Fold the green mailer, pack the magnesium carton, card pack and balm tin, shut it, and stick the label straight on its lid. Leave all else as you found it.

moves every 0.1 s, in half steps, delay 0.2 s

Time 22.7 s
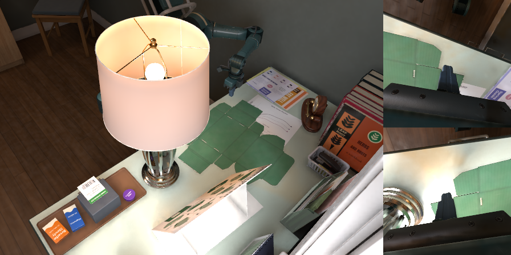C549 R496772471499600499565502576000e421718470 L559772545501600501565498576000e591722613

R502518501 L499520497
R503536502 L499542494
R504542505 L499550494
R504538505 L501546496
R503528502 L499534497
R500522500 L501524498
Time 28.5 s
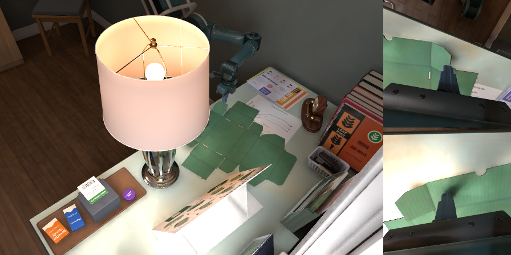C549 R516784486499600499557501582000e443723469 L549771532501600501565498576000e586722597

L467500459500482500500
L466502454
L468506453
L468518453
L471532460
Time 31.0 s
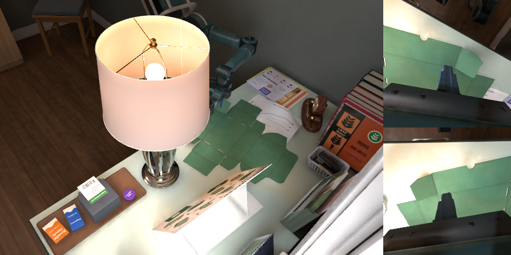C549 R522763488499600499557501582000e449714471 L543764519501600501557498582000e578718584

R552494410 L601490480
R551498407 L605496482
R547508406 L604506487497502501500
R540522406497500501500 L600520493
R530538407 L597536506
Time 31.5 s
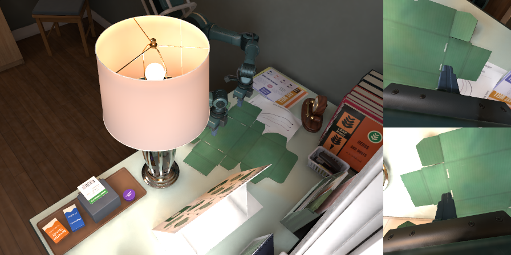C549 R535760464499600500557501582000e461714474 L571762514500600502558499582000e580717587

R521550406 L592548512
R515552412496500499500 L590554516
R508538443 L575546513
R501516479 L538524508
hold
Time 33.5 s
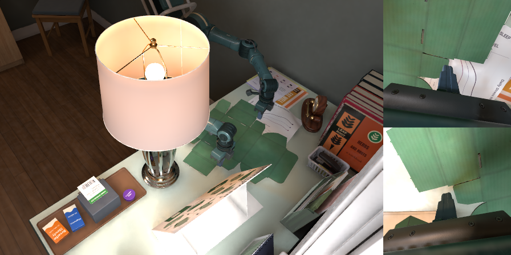C549 R540780439498600499569502572000e479725482 L592780509501600502559498581000e576726580

R500516500 L500518500
R500514500 L500516500
R500510500 L500510500
hold
R500510500500500500500
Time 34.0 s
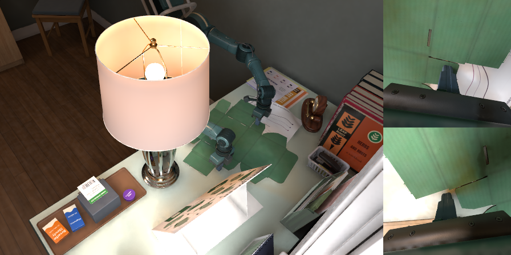C549 R540784438499600499572501570000e480727483 L591785506502600501559498581000e575728580

hold
hold
hold
hold
hold
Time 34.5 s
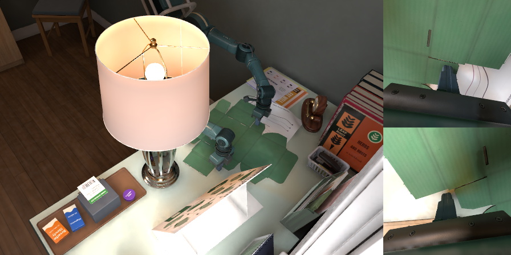C549 R540784438499600499572501570000e479727482 L591785506502600501559498580000e575728580

hold
hold
hold
R504506505 L501508498
R508504510 L503510499
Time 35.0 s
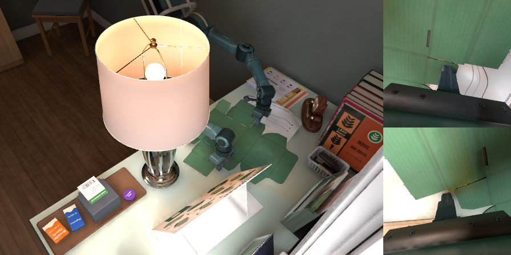C549 R540784438499600499572501570000e479727482 L591785506502600501559498581000e575728580

R512504515
R512502515 L502512501
R508496510
R506490506
R507482504
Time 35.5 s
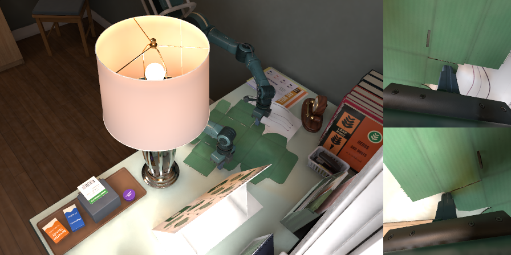C549 R541784441499600499572502570000e479726482 L591785506502600501559498581000e575728580

R508476505
R511472509
R513470513
R515468517
R520468525
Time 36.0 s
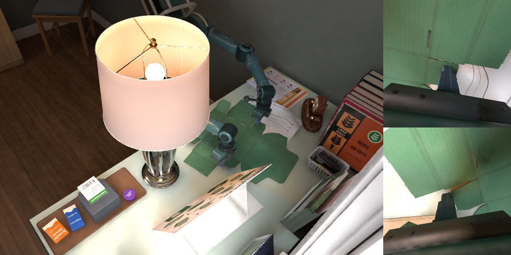C549 R542778442498600498572502570000e480723482 L591785506502600501559498581000e575728580

R523472527
R525476531
R525484531
R525492531
R530500534
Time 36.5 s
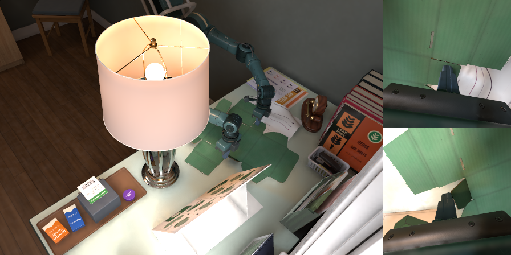C549 R547770448498600498572502570000e482719484 L591785506502600501559498581000e575728580

R535504542
R535516545
R534528543
R524540530
R513546516
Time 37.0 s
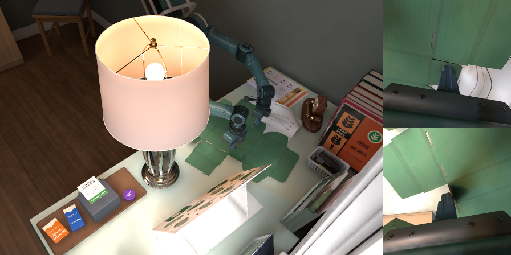C549 R556773460499600499572502570000e487721488 L591785506502600501559498580000e575728580

R506542506
R502534501
R499528497
R499522497
R501514498
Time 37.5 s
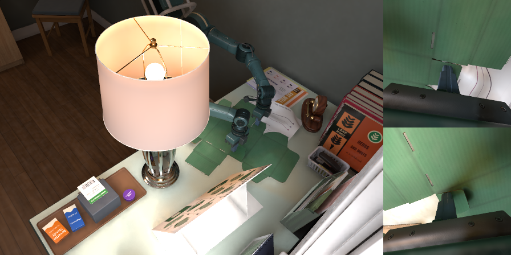C549 R558782463499600499572502570000e488726489 L591785506502600501559498580000e575728580

hold
hold
hold
hold
hold
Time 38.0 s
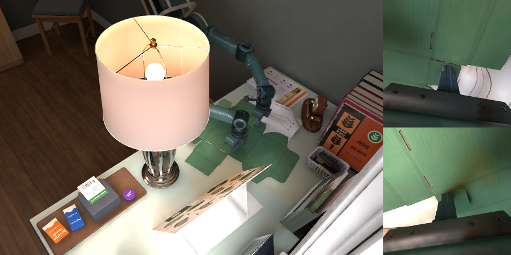C549 R558782462499600499572501570000e488726489 L591785506502600501559498580000e575728580

hold
hold
hold
L514496512
L529486526
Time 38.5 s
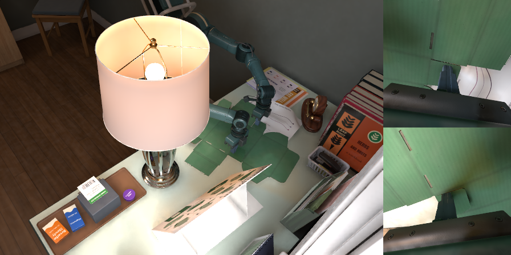C549 R558782462499600499572501570000e488726489 L591785507502600501559498580000e575728580

L535490537
L534500543
L522514529
L507518507
L495512492
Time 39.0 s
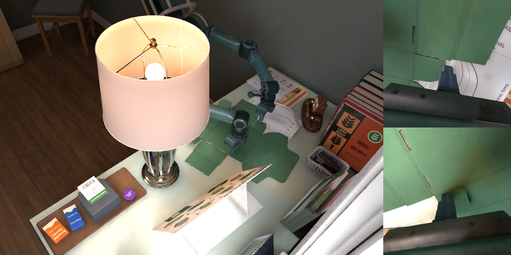C549 R558783462499600499572502570000e488726489 L599785516502600501559498581000e581728588

L493504488
L493504486
L493502486
L494496491
L494490491
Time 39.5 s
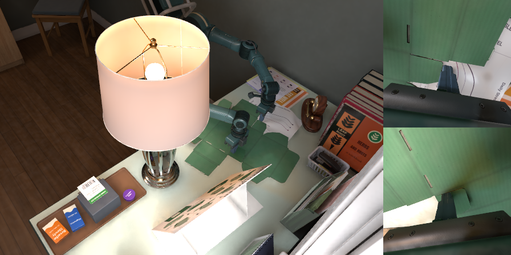C549 R558782462499600499572501570000e488726489 L597786514502600501559498581000e580728586

L494482491499500502500
L492476490
L490472486
L488470482
L484470477
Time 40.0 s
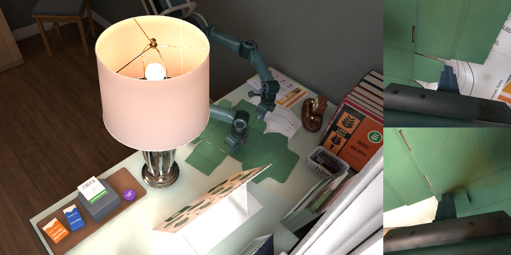C549 R558783462499600499572502570000e488726489 L597781513502600502559497581000e579726585

L480470472
L476472468
L475480465
L475488465
L477494466
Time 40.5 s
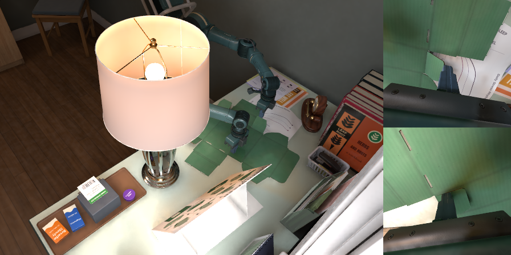C549 R558782462499600499572502570000e488726489 L593773508502600502559497581000e574722579

L475498462
L470504454
L467514452
L470528454
L479540467
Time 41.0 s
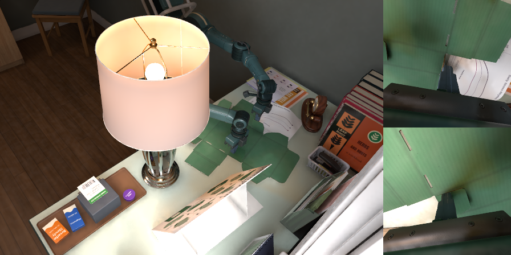C549 R558783462499600499572502570000e488726489 L585772497501600502559498581000e562721567

L489546483e447520468
L500542493e475520486
L502536497e487516494
L503528499e497512498
L500520500e503510502
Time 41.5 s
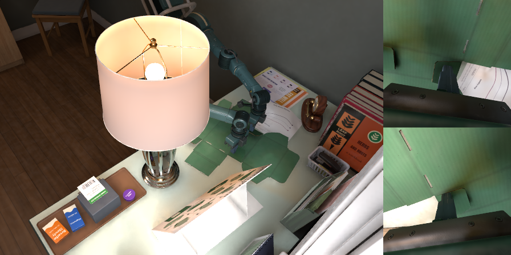C549 R558783462499600499572502570000e488726489 L581782491501600501559498581000e549726559

L501514498e505506503
hold
hold
hold
hold
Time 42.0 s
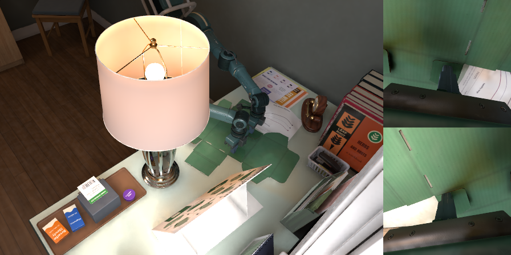C549 R558782462499600499572502570000e488726489 L581784491501600501559498581000e550727559

R501474506 L496474499e528486516
R500436507e492472495 L489440502
R486426507501496498500e469470478 L477432514
R466444509500494500500e453476462 L465448520
R446466506500494500500 L458466528
R422482506500492500500 L445486540
